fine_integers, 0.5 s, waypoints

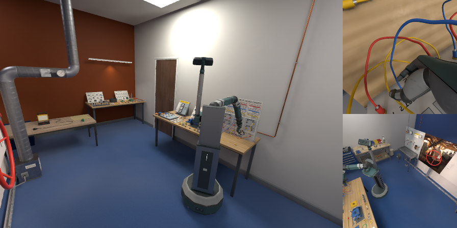R 475 -461 894, 6 -79 -62, 39 59 -71, 14, tips 15 26 125, 15 68 125, 7 44 74. Base. Camera -1689 20 1711, 92 27 -28, 29 -95 5
47478,-46132,89372,4844,25962,-12441,1415,1495,2648,12459,1539,6772,12545,661,4355,7395,0,0,0

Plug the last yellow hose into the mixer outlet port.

39001,-46909,92399,10164,25404,-12161,1429,1459,2676,12461,1528,6737,12543,658,4364,7417,7,0,4
